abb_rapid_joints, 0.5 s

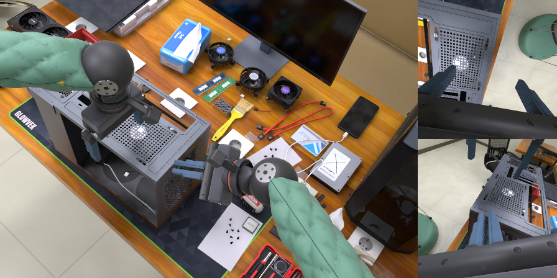R joints 42 114 -49 127 163 -42 75, 529 -478 340, 42 77 -49, 89 -23 40, 6. L joints 120 -6 -100 88 -59 79 135, 591 -354 370, 0 0 -100, -72 69 0, 110. Torso joints 600. Camera 110 -434 1139, 52 -12 -85, -8 -99 9
T_ROB_R: MoveAbsJ [42.0,113.7,-48.7,126.7,162.9,-42.3,74.6], vmax, fine, tool0;
T_ROB_R: g_MoveTo 6.1;
T_ROB_L: MoveAbsJ [119.9,-6.3,-100.3,87.7,-59.4,78.9,134.5], vmax, fine, tool0;
T_ROB_L: g_MoveTo 110.0;
Set_torso [599.9];

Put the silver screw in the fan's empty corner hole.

T_ROB_R: MoveAbsJ [57.7,108.3,-60.4,128.0,164.0,-40.1,84.5], vmax, fine, tool0;
T_ROB_R: g_MoveTo 5.0;
